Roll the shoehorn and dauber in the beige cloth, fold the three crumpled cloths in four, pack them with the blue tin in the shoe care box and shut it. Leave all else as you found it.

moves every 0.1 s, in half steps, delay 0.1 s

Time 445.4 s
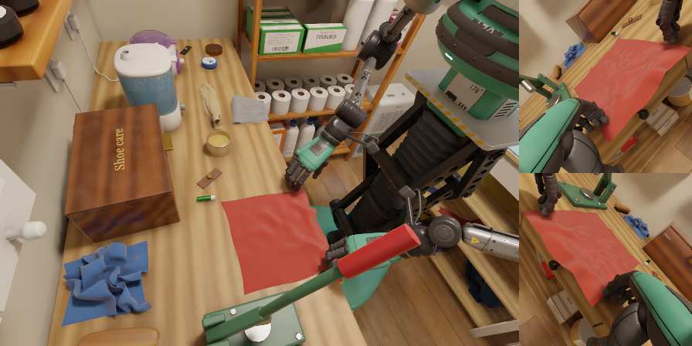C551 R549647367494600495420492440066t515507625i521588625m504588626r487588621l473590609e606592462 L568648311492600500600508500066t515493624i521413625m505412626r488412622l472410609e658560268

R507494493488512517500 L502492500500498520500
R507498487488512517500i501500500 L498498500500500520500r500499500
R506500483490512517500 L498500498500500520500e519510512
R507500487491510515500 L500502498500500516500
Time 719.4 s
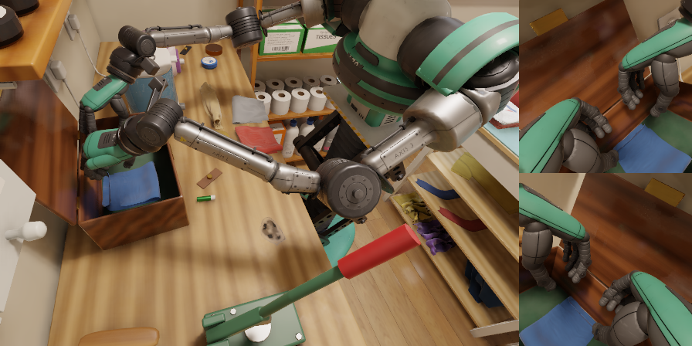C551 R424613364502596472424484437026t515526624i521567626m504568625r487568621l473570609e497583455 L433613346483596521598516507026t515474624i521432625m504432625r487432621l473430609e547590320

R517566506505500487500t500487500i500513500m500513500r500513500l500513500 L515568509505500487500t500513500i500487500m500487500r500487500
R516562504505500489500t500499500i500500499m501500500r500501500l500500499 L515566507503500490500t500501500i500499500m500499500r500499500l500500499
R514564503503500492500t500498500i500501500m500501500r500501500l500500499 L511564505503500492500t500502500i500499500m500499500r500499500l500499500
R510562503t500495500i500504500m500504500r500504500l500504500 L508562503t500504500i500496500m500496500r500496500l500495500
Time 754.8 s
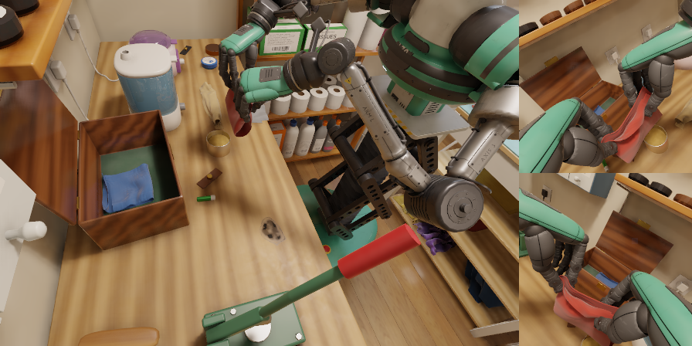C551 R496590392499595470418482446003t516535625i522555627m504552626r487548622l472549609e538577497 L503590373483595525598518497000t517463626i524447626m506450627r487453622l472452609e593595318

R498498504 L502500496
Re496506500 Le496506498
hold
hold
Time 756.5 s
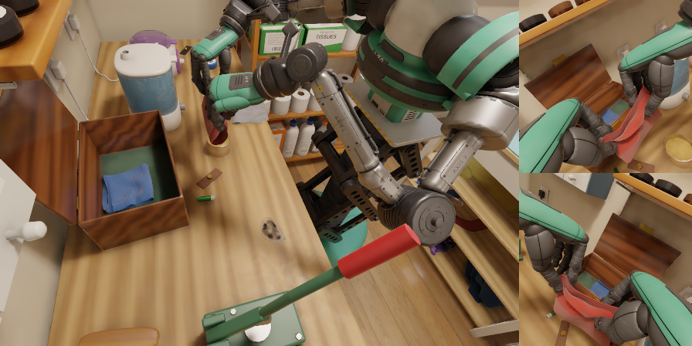C551 R478590381500595470420482443003t516535625i522555627m504552626r487548622l472549609e515578488 L486590362482595524598518501000t517463626i524447627m506450627r487453622l472452609e577596311

L502498498 B534500510
B530501508
B523501506
B515500504
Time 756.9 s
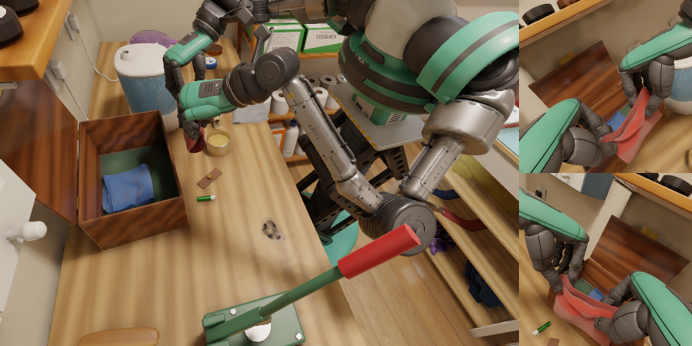C551 R467590374501595470421482441003t516535625i522555627m504552626r487548622l472549609e502578482 L475590356482595524598518503000t517463626i524447626m506450627r487453622l472452609e568596306

hold
hold
hold
hold
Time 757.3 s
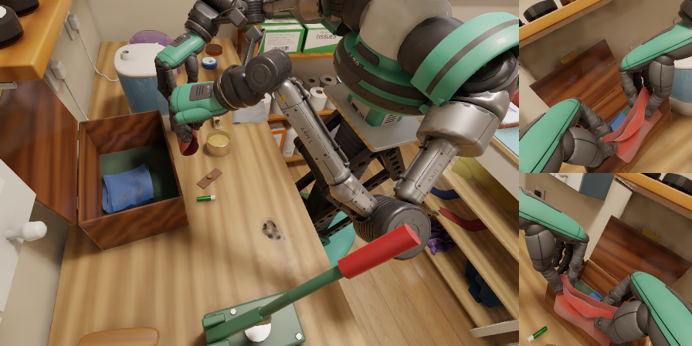C551 R466589374501595470422482441003t516535625i522555627m504552626r487548622l472549609e500578481 L475590355482595524598518503000t517463626i524447626m506450627r487453622l472452609e567596306

hold
hold
hold
L502500498
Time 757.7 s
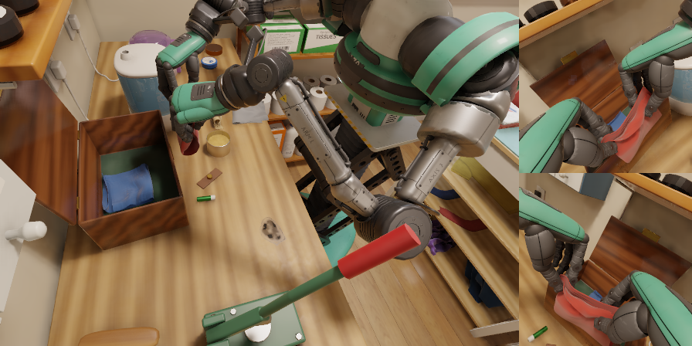C551 R466590373501595470422482441003t516535625i522555627m504552626r487548622l472549609e500578481 L474590355482595524598518503000t517463626i524447626m506450627r487453622l472452609e567596306

hold
hold
hold
R500500500 L500500500
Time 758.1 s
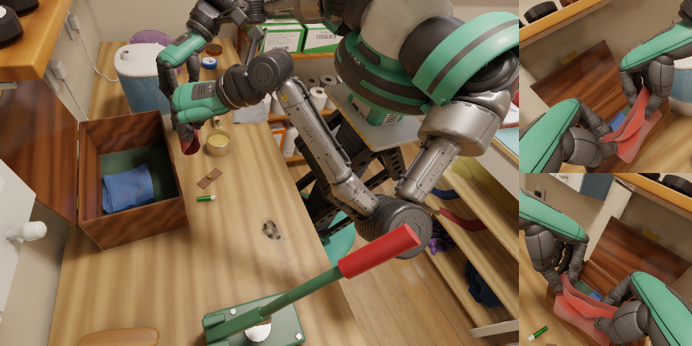C551 R466590373501595470422482441003t516535625i522555627m504552626r487548622l472549609e500578481 L474590355482595524598518503000t517463626i524447626m506450627r487453622l472452609e567596306

R488500501500498500500 L488500501
R464498505500496500500 L468498503500496500500
R444496507500496500500 L452498505500494500500
R434498508500494500500 L444500505500494500500
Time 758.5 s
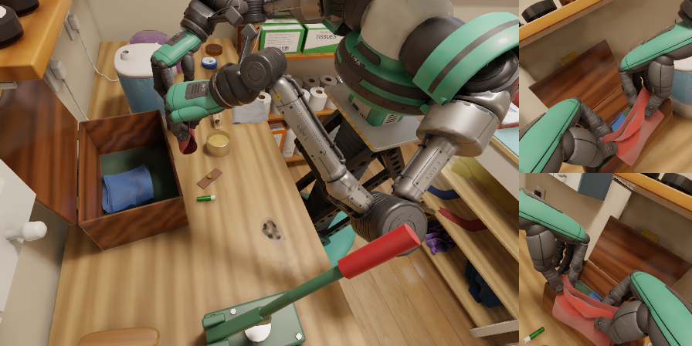C551 R461589374501596470423482439003t516535625i522554627m504552626r487548622l472549609e500578480 L469590356481595523598518505000t517463626i524447626m506450627r487453622l472452609e563595308

R436500504 L443502497498496500500
R439502492500498502500 L445502487498496502500
R442502483 L446502477
R442504479498500504500 L445504473500498504500
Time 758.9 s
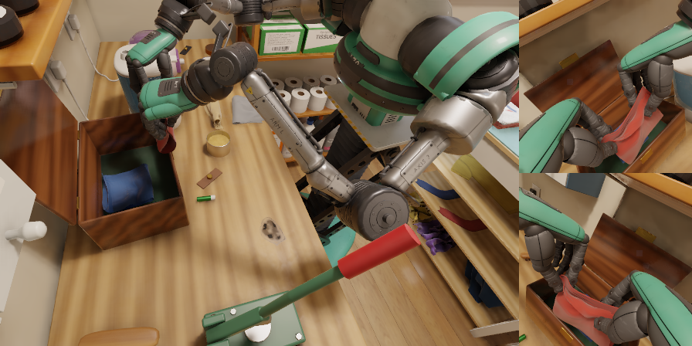C551 R449590372502596470424482437003t516535625i522554627m504552626r487548622l472549609e498577476 L458591355481596522598518507000t517463626i524447626m506450627r487453622l472452609e557593312

R440512480499500506500 L443514471499500506500
R434532478497500508500 L437532470497500508500
R431546476497500510500 L433546470495500509500
R429554477497502510500 L433552468495500509500
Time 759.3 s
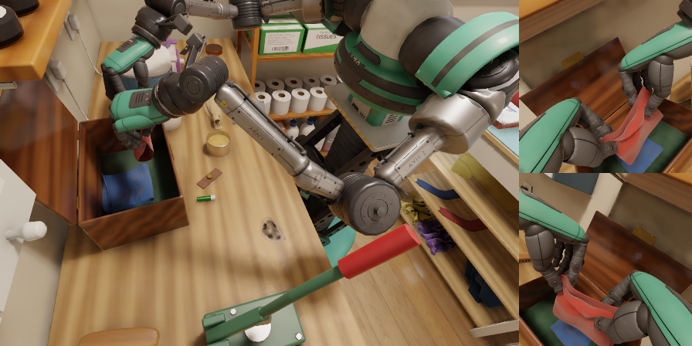C551 R437595367498595469425478437003t516535625i522554627m504552626r487548622l472549609e497578468 L446596350477595521597522507000t517463626i524447626m506450627r487453622l472452609e553592315

R433552476497502510500 L437554470495500511500
R442552479497500510500 L445554473497498510500
R448552483497500508500e501506466 L451554475497498508500
R450552485497500508500e501504464 L454552476497498508500
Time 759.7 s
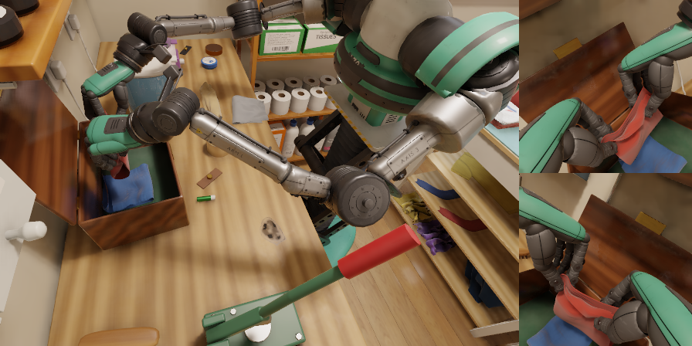C551 R425606362493594467427473438003t516535625i522554627m504552626r487548622l472549609e497580460 L434607345472594519596528506000t517463626i524447626m506450627r487453622l472452609e551592319

R457548488497502508500e503506466 L460548480497500506500
R471540493 L472540485
R482534498 L485534489
R488530499 L491532493
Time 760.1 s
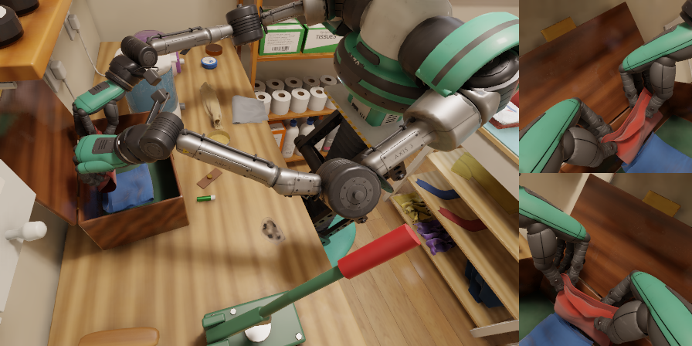C551 R418615360490593465427469439003t516535625i522554627m504552626r487548622l472549609e498581454 L427615342469593518595530506000t517463626i524447627m506450627r487453622l472452609e548592322

R490524499 L493524493
L495512494
R496504502
hold
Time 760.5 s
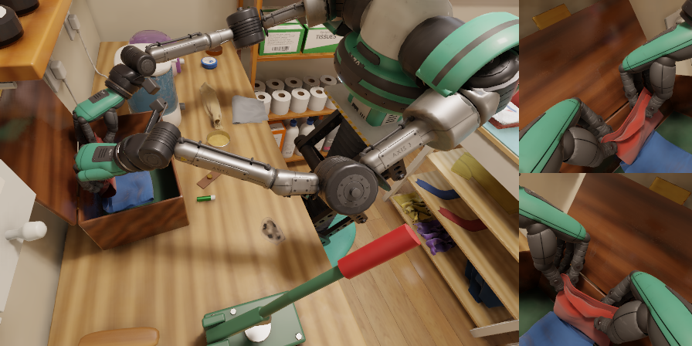C551 R417618359490593465427469439003t516535625i522554627m504552626r487548622l472549609e498582452 L426618342469593518595530506000t517463626i524447626m506450627r487453622l472452609e548592324

hold
hold
L502500496
hold
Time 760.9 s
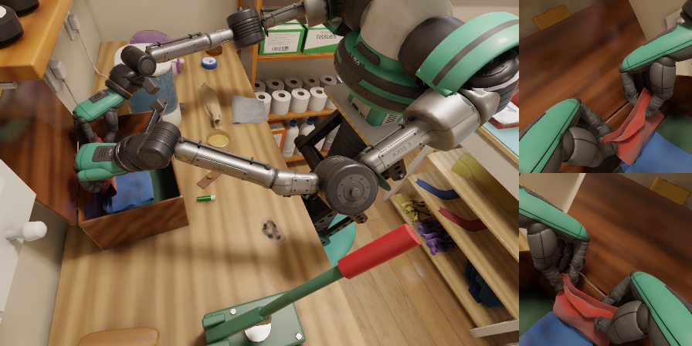C551 R417618359489593465427469439003t516535625i522554627m504552626r487548622l472549609e498582452 L426618342469593518595531506000t517463626i524447626m506450627r487453622l472452609e548592324

R498506504 L502508496
R500518504502500498500 L504518498
R500526504 L504528498500500498500
R500528504502500498500 L504530496
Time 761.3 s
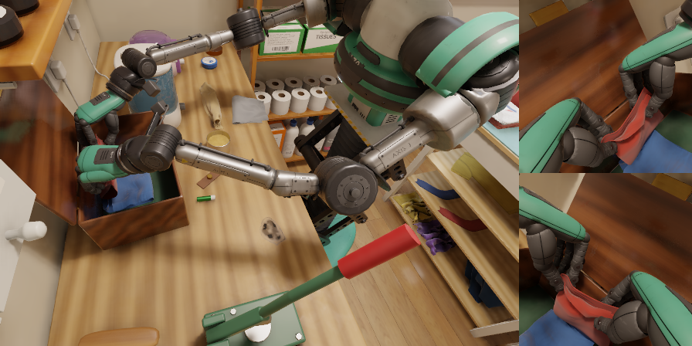C551 R417621360491593466427470439003t516535625i522554627m504552626r487548622l472549609e498583451 L427621342469593518595530506000t517463626i524447626m506450627r487453622l472452609e548593324

R503528506502500496500 L504528498502500496500
R505526506503500494500 L508526499503500492500
R509522507505500489500 L512524501505500487500
R513522509507500485500 L516524500504498484500
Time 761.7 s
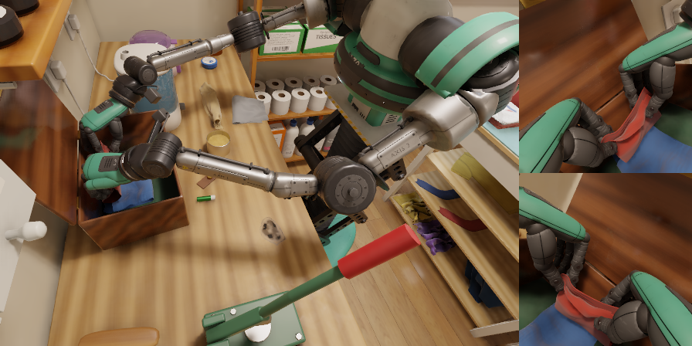C551 R419626360495594467426475438003t516535625i522554627m504552626r487548622l472549609e499584450 L428627343474594520597525506000t517463626i524447626m506450627r487453622l472452609e548593325

R513518509506500483500 L516520502504500484500
R513516509507500485500 L514516503505500485500
R511514509507500487500 L514516501505500487500
R511514509505500489500 L514516501505500487500
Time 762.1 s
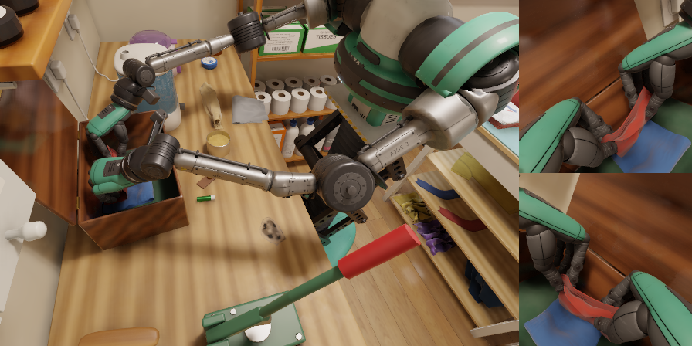C551 R422630361505596471424485437003t516535625i522554627m504552626r487548622l472549609e499583449 L431630344483596524598516507000t517463626i524447626m506450627r487453622l472452609e547593326

R513518509507500485500 L516520502507500485500
R515526511508500481500 L518526504508500481500
R515526509508500481500 L518530502506500481500
R511522509507500485500 L514524501504500484500
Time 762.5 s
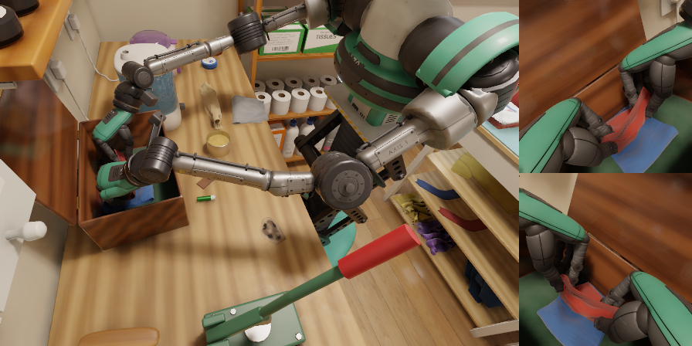C551 R425635363515596476423496437003t516535625i522554627m504552626r487548622l472549609e499583446 L434635345494596528600504508000t517463626i524447627m506450627r487453622l472452609e546592327

R509518507505500489500 L510520501503500488500
R507516507505500491500 L510516501503500490500
R505512506503500494500 L508512499
L504506496502500496500
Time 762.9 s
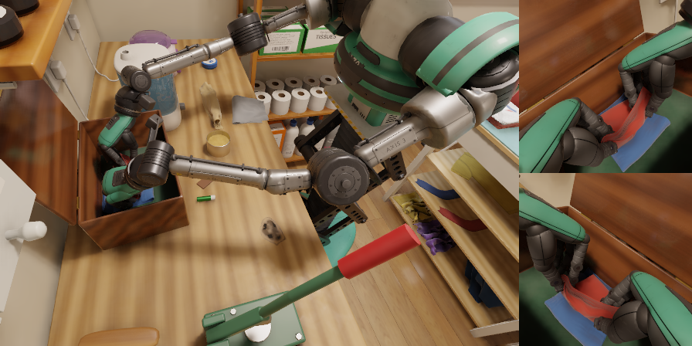C551 R427638364522595478423503437003t516535625i522554627m504552626r487548622l472549609e500582443 L436638346500595530600497508000t517463626i524447626m506450627r487453622l472452609e545591328

hold
hold
hold
R501500506502500498500t503531487 L506502497500500498500t502468486i495520492m499511494l500499500
R503500506502500496500t501522492i498488495m500497498r500504500l500504501 L508504499500500496500t500478491i496512495m499505496r500496500l499495500
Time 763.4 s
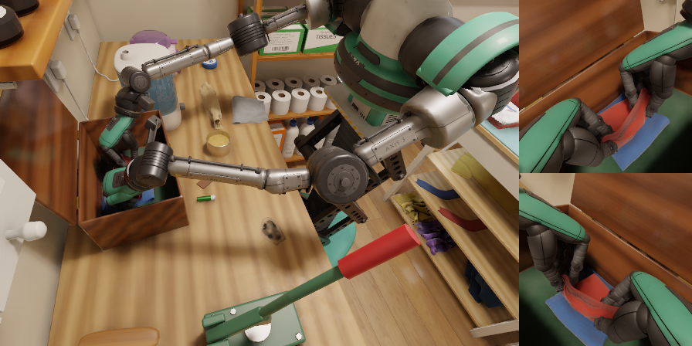C551 R428638364522595479423504437003t516535625i522554627m504552626r487548622l472549609e500582443 L436639346501595531600496508000t517463626i524447626m505450627r487453622l472451609e545591329

R505502506502500496500t500507497i499501499m500504499r500508500l499509501 L510504499502500496500t499494496i498500498m499494498r500493499l501493500
R505502508502500496500t499504499i500502499l500506500 L510504499502500496500t498495499i498501499m500498499r500496500l500496500
R509502507504500496500t499497500i501507499m500508500r500511500l500507500 L510504499501500494500t498502499i499496499m500494499r500492500l501494500
R511500507503500494500t499489500i500510498m499513500r500511500l500509500 L512502503501500494500t498509500i499491498m500490499r500491500l500490500
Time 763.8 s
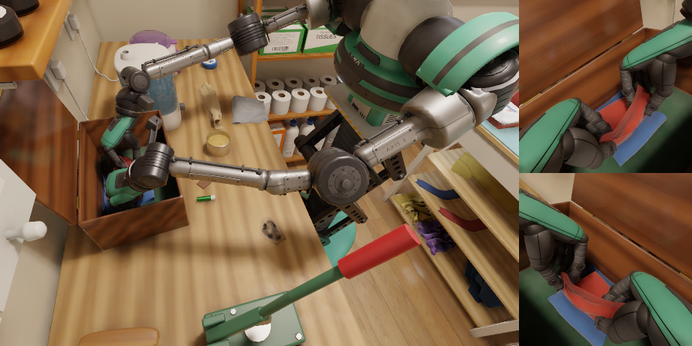C551 R429639365526595480423507437007t516537624i521559626m504557625r487556622l472557609e500582443 L438640346504595532599493508002t516462625i522444626m504445626r487447622l472445609e545591328

R513500505503500494500t499486499i500512497m499513500r501508499l500512500 L513500505503500492500t499515499i499485497m500484498r500487500l501490500
R511502505503500492500t500492500i500506499m500507500r500507500l500508500 L513502505503500492500t500512499i500489499m500489499l499490500
R512502503503500492500t500498500i500501500m500501500l501505500 L511500505503500494500t500505500i500495501m500496501r500493500l500493500
R510500503503500494500i500498501 L511500505503500494500i500501501
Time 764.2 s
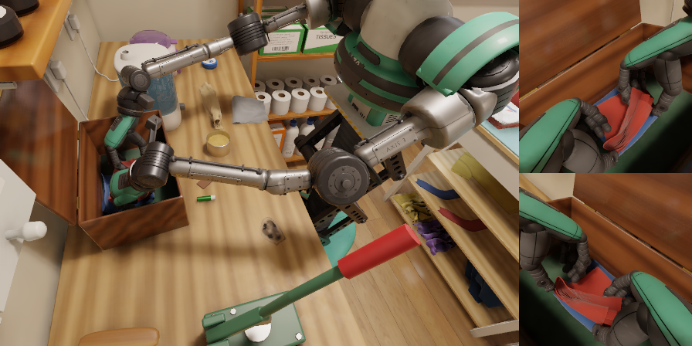C551 R431639366531594482423513437029t515525624i521569625m504569625r487567622l472568609e500582443 L441640347509594534599488508029t515475624i521431625m504431625r487434622l472432609e545591328

R510498503501500494500t500506500i500502501r500499500l500499500 L508500503503500494500i500502501
R508496503501500494500t500501500i500499501r500501500l500501500 L508498503501500494500m500501500l500499500
R508488503 L509488505502500496500
R508476503t500498500 L508476503
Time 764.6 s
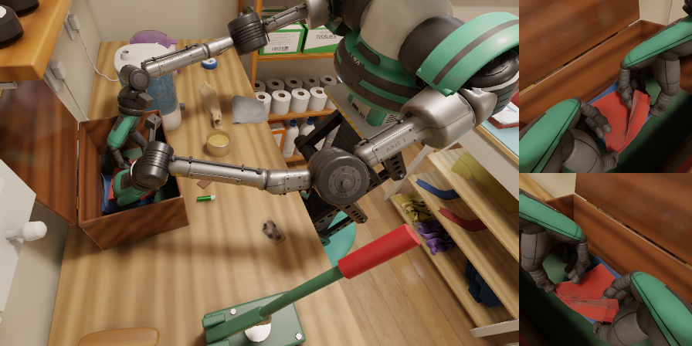C551 R433638366534593483424516437025t515528624i521568626m504568625r487568622l473569609e499582444 L443639348513593535598484508026t515474624i521433625m504433626r487432621l473430609e545591328

R506462503500500502500 L506462501498500502500
R502448502497500508500e489490537 L504448502497500508500e510498475
R500428498494500517500 L500426502494500517500
R498416500492500521500 L498416498492500521500
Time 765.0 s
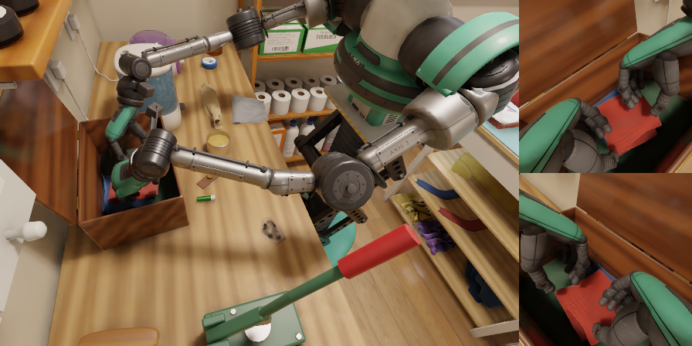C551 R434629367529594481423511437026t515527624i521567626m504568625r487568622l473570609e498581451 L443629348508594533599489508026t515474624i521433626m504433626r487432621l473430609e547591323

R500438498493500515500 L498438500494500517500
R500474500497500506500 L500474500
hold
hold
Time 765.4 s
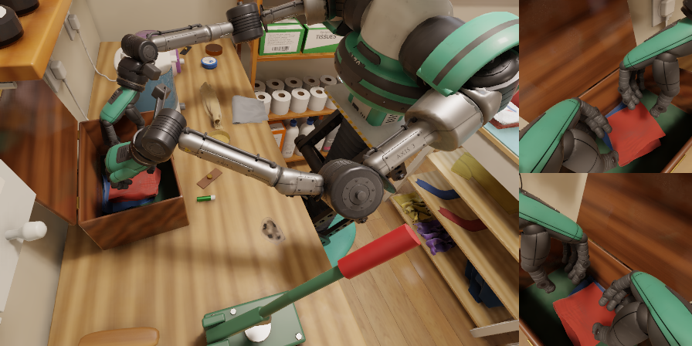C551 R433621366522595479422504437026t515527624i521567626m504568625r487568622l473570609e497580456 L443621348501595531600497508026t515474624i521433626m504433626r487432621l473430609e549591321

hold
R509460507495500511500 L512460501495500511500
R519426514492500521500t500497500i500503500m500502500r500502500l500502500 L524424504492500521500t500502500i500497500m500497500r500497500l500497500
R533426529492500521500t500496500i500504500m500504500r500504500l500504500 L543426508492500521500t500503500i500496500m500496500r500496500l500496500
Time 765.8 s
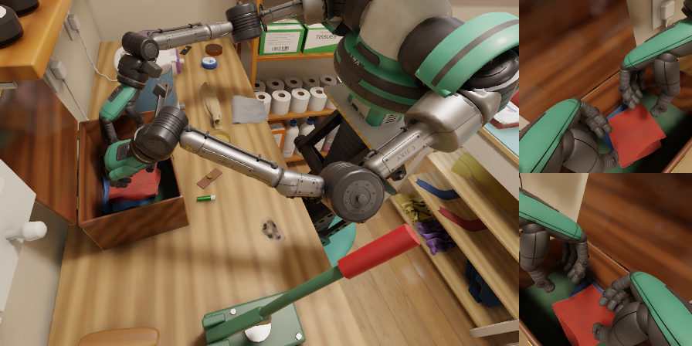C551 R434614367516596476422497437027t515526624i521568626m504568625r487569622l473570609e497580461 L444615348494596528600504509027t515474624i521432626m504432626r487432621l473430609e551592318

R546456540495500513500t500496500 L558458515495502513500
R551476545497500506500 L562476516497502506500
R550480543496500504500 L562480516496500504500
R556488539 L564488520498500502500
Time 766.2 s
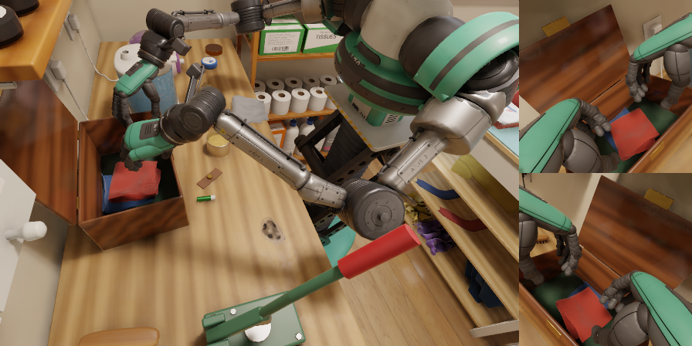C551 R443607376508596473423489438034t515522624i521571626m504572625r487572622l473574609e500581476 L455607351487596525599511508033t514477624i521429626m504429626r487428621l473427609e560596313

R565494532 L569496526
R571498527e519498552 L571500527
R565500526 L567500526
R542500518 L542502518
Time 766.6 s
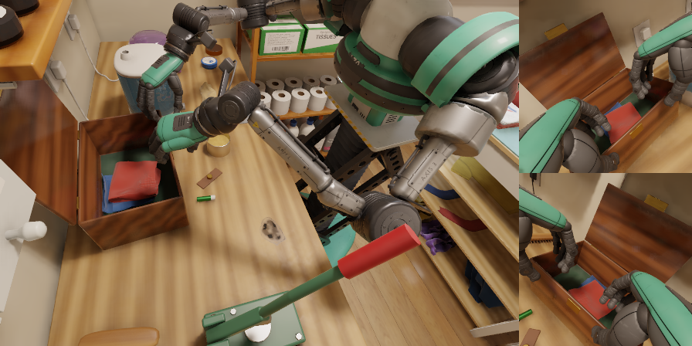C551 R456606382508596473423488438034t515522624i521571626m504572625r487572622l473574609e504582487 L469607356486596525599512508033t514477624i521429626m504429626r487428621l473426609e568600309

L517502508
R500500500
L498500498
hold
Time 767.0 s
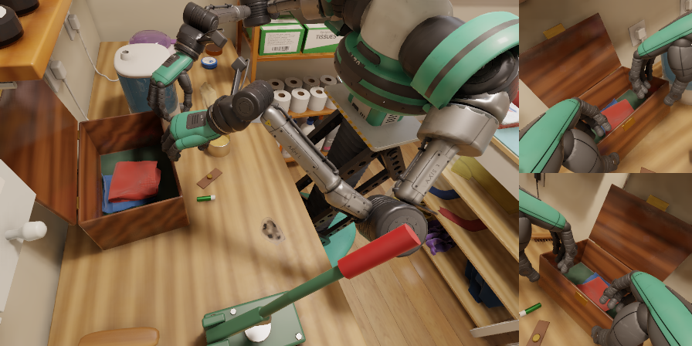C551 R459607383508596473423489437034t515522624i521571626m504572625r487572622l473574609e504582488 L471607357487596525599511508033t514477624i521429626m504429626r487428621l473426609e569601309

B496500499
B484500496
B468500491
B453501487
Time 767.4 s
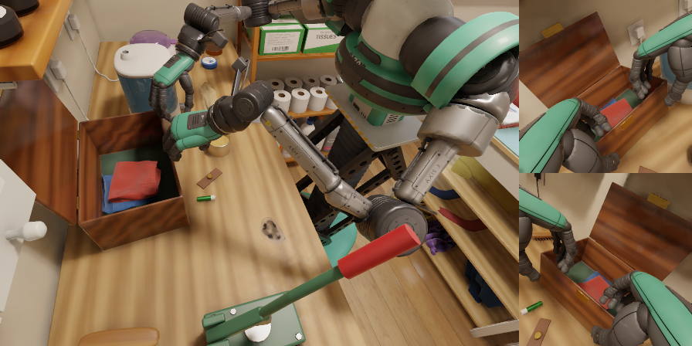C551 R462608385509596473422490438034t515522624i521571626m504572625r487572622l473574609e511582491 L474608359488596525599510507033t514477624i521429626m504429626r487428621l473426609e573601311

B444501484
B442501484
R504498500500500502500 B447500485
B459500489
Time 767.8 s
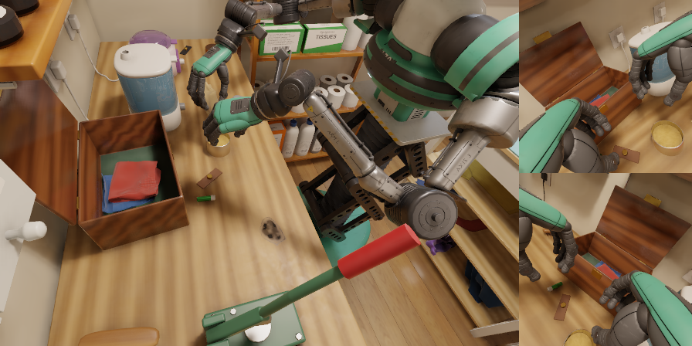C551 R485606399506596472420488442034t515522624i521571626m504572625r487572622l473574609e535582502 L496606372488596525599512502033t514477624i521429626m504429626r487428621l473426609e590601319

R490506497 B475500493
hold
hold
hold
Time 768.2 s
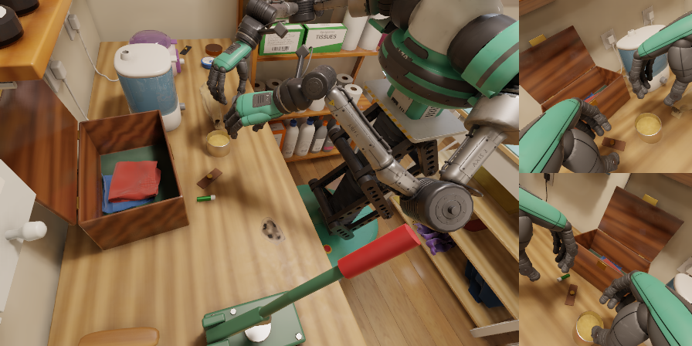C551 R490606402506596472419488443034t515522624i521571626m504572625r487572622l473574609e543582504 L501607375489596526599512501033t514477624i521429626m504429626r487428621l473426609e595601321

hold
hold
hold
hold
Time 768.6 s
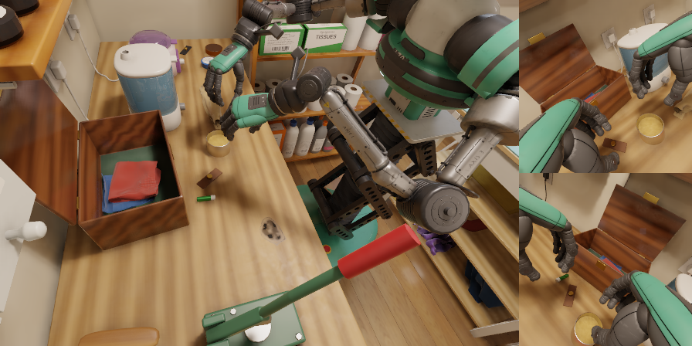C551 R490606402506596472419489442034t515522624i521571626m504572625r487572622l473574609e542582504 L501607375489596526599511501033t514477624i521429626m504429626r487428621l473426609e595601321

hold
hold
hold
hold
